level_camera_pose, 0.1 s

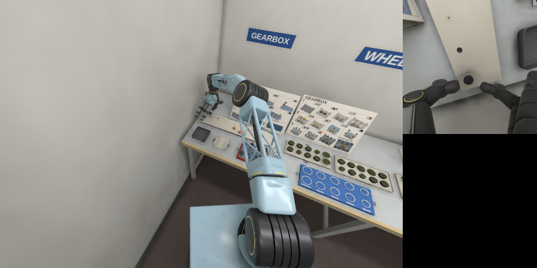R 71 884 943, -6 100 -6, -71 -8 -70, 40, tips 0 -33 158, 30 122 160, 0 31 160, -30 124 157. Base. Camera 930, 0 78 63, 100 0 0
R518721486494600494429492430040t500500500i500500500m500500500r500500500 B500500500

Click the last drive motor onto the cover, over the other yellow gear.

R518721486494600494429492430041i500503498r500500501
